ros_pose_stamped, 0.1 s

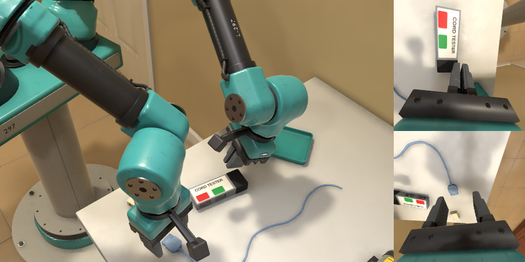R 707 -186 94, 4 5 -100, -5 -100 -5, 52. L 692 51 61, -29 -21 -93, -85 50 15, 4. Camera 973 -441 731, -43 55 -72, 78 62 1
right_pose: {position: {x: 0.7073, y: -0.1855, z: 0.0937}, orientation: {x: -0.999, y: 0.026, z: -0.018, w: 0.023}}
right_gripper: {position: 0.0520}
left_pose: {position: {x: 0.6922, y: 0.0512, z: 0.0614}, orientation: {x: 0.501, y: -0.846, z: 0.016, w: 0.181}}
left_gripper: {position: 0.0035}

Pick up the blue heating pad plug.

right_pose: {position: {x: 0.7071, y: -0.1853, z: 0.0939}, orientation: {x: -0.999, y: 0.026, z: -0.018, w: 0.024}}
left_pose: {position: {x: 0.6923, y: 0.0513, z: 0.0612}, orientation: {x: 0.502, y: -0.845, z: 0.016, w: 0.182}}
left_gripper: {position: 0.0435}
